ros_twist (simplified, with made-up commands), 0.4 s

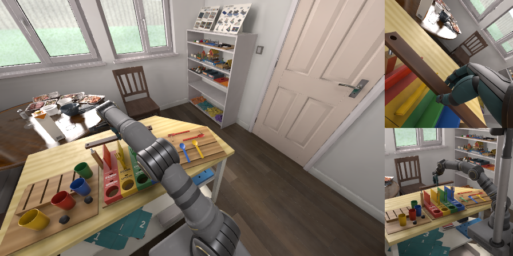R 643 139 192, -6 0 -100, 100 -8 -6, 23, tips 14 18 106, 18 54 104, 4 54 104. Base. Head -33 39. Camera 11 112 660, 65 -43 -63, -55 -83 0

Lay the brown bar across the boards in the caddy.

twist: {linear: {x: 0.001, y: 0.001, z: -0.027}, angular: {x: 0.00, y: 0.00, z: 0.00}}
gripper: {position: 0.008}
thumb: {thumb_x: 0.000, thumb_y: 0.000, thumb_z: 0.000}
index: {index_x: 0.000, index_y: 0.000, index_z: 0.000}
middle: {middle_x: 0.000, middle_y: 0.000, middle_z: 0.000}
cmd_vel: {linear: {x: 0.000, y: 0.000}, angular: {z: 0.000}}
head: {pan: 0.00, tilt: 0.00}
